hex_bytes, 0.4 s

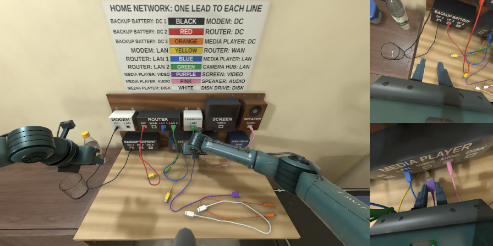R 51 526 481, 1 86 51, 100 0 -2, 19. L -318 370 299, 0 87 49, 100 0 1, 30. Base. Head 0 34. Camera 589, 0 56 83, 100 0 0

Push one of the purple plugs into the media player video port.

8497FA8648138147D9FFF800800800800800800BA5800800800800800
